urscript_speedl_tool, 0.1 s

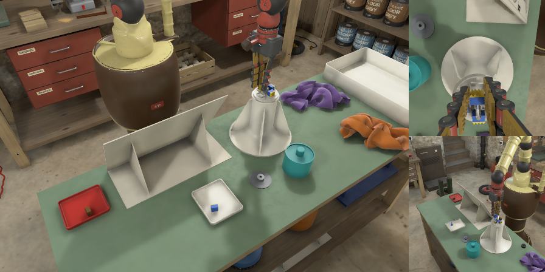R 182 595 895, 0 100 0, -60 0 80, 21. Camera 1637, -1 68 73, 100 2 0

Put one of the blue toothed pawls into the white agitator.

speedl(in_tool([0.003, -0.003, 0.020, 0.00, 0.00, 0.00]), a=5)
rq_move(255)
